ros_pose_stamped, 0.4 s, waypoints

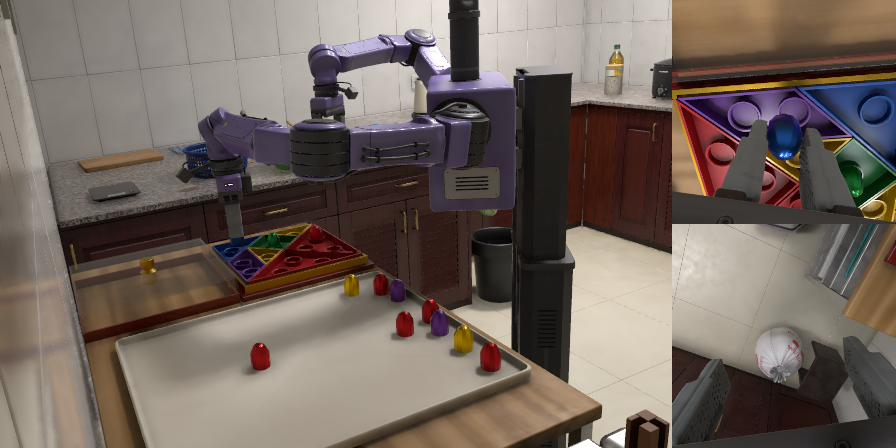R 400 -245 200, 0 0 -100, 36 93 0, 94. L 534 204 108, -1 0 -100, 34 -94 -1, 29. Base. Camera 94 1388 502, 18 -93 -31, -98 -16 -8
right_pose: {position: {x: 0.4004, y: -0.2451, z: 0.1997}, orientation: {x: 0.185, y: 0.983, z: 0.001, w: 0.000}}
right_gripper: {position: 0.0940}
left_pose: {position: {x: 0.5342, y: 0.2038, z: 0.1077}, orientation: {x: -0.985, y: -0.172, z: 0.005, w: 0.003}}
left_gripper: {position: 0.0290}
base: {forward: 0.0000, left: 0.0000, turn_left: 0.000}

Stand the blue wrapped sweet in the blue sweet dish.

right_pose: {position: {x: 0.4002, y: -0.2453, z: 0.2000}, orientation: {x: 0.185, y: 0.983, z: 0.001, w: 0.000}}
left_pose: {position: {x: 0.5771, y: 0.1240, z: 0.0896}, orientation: {x: -0.985, y: -0.172, z: 0.002, w: 0.001}}
left_gripper: {position: 0.0248}
base: {forward: -0.0001, left: 0.0000, turn_left: 0.000}
